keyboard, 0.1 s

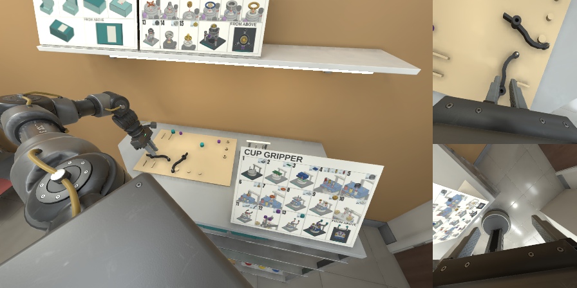R 538 263 66, 0 100 0, 72 0 -69, 110. L -312 583 550, 33 94 -2, -6 0 -100, 20. Base. Head 44 44. Camera 639, 0 70 72, 100 0 0

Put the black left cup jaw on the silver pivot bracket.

L> f1
